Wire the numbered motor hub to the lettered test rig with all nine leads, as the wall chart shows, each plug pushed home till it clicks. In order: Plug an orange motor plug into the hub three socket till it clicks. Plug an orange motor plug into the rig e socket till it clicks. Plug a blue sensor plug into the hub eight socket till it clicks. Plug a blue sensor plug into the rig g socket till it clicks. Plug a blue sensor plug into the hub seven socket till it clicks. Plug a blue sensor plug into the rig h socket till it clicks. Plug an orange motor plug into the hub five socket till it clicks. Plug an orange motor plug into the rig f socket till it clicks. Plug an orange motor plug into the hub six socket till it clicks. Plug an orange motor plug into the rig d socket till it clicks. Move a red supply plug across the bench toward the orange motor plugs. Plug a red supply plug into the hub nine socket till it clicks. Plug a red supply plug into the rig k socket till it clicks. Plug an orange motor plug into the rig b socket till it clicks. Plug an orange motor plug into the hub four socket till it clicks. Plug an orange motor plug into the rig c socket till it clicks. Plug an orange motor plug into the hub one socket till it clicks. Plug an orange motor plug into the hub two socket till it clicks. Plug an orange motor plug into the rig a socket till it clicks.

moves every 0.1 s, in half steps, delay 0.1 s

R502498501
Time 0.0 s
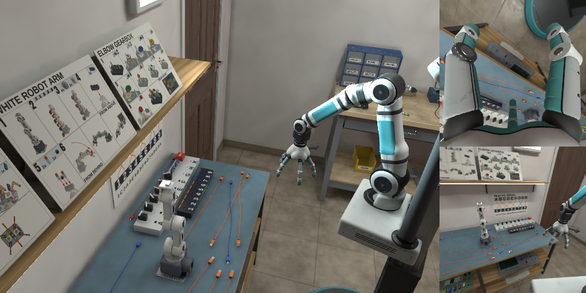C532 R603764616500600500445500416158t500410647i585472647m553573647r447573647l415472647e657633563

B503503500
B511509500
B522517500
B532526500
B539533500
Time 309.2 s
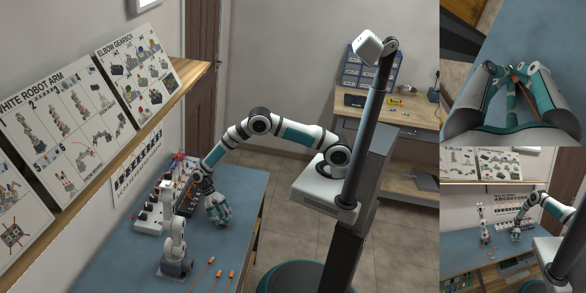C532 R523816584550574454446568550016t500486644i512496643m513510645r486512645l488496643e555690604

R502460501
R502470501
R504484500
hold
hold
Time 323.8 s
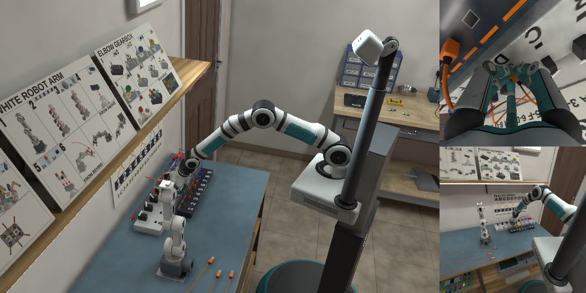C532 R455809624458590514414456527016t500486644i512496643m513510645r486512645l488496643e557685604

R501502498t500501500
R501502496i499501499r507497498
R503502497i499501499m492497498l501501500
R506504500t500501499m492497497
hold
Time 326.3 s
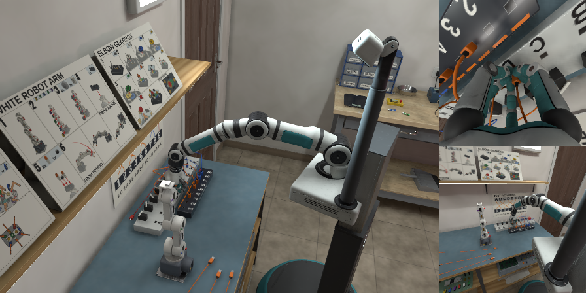C532 R458810623491600503405491530015t500487645i511496644m513510646r486512646l488497644e553699606

Rm495499498r505499498
Rt500498501i502499502m496500499r504500499l497499502
R502498501t500496502i504499502m497502500r503501500l496498502
R504498500t500493501i507498502m500505500r501504500l493498502
R506498500t500496501i505499501m498504500r503502500l496498501
R509498499t500495500i506498501m500507500r501505500l494498501
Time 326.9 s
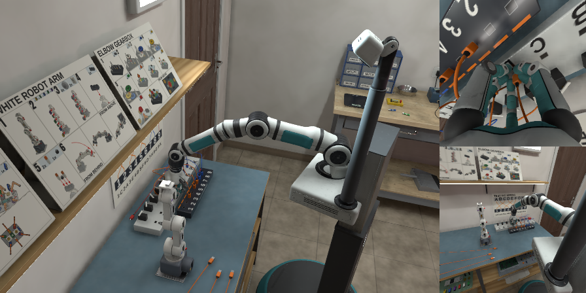C532 R458810623491600503405491530023t500481646i517495646m514513646r486515647l483494646e553699606

R509498499t500498500i503499500m498505500r503504500l498499500
R510500497t500495500i505498500m499508500r501506499l495498500
Rt500498500i502499500m498505500r502503499l498499500
R507498498t500495500i505498500m500507500r500505499l495499500
R504498501t500494500i506498500m502508499r498506499l494498500
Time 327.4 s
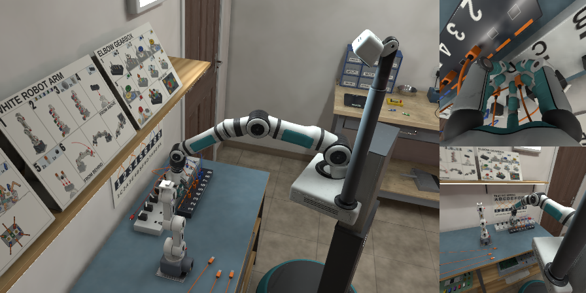C532 R460810622491600503405491530033t500477646i522493646m514521647r486521647l478493646e553697606

R492494505500496500500m503508499r497506499
R479490509500494500500m502506500
R475488510498494499500m501500501r499500501
R477490508m500496501r500497501
R487492506499498502500
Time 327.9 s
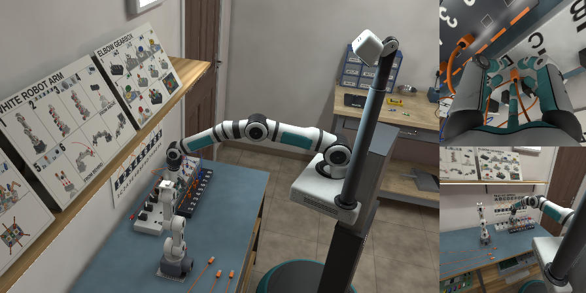C532 R454808624492600502404492526043t500471646i527491646m517526647r483525647l473491646e552704607

hold
Rr500499500
Rt500501500i499500500m499498500r501498500l501501500
Rt500504500i496501500m497496500r503496500l504502500
Rm497496500r503496500
Rt500504500i496501500m497495500r503496500l504501500
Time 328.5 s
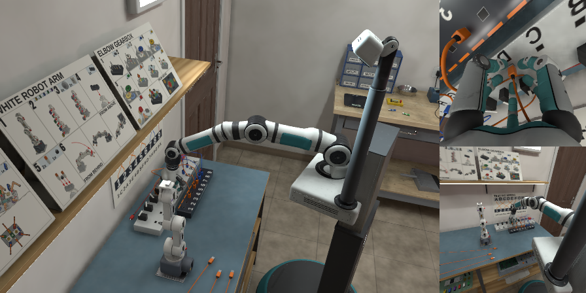C532 R454808624491600502404491526035t500474646i525492646m515521647r485521647l475492646e552704607

Rt500504500i496502500m497495500r503496500l504501500
Rt500504500i496502500m497495500r503496500l504501500
Rt500504500i496502500m497495500r503495500l504502500
Rt500504500i496501500m497495500r503495500l504502500
Rt500504500i496501500m497495499r503495499l504502500
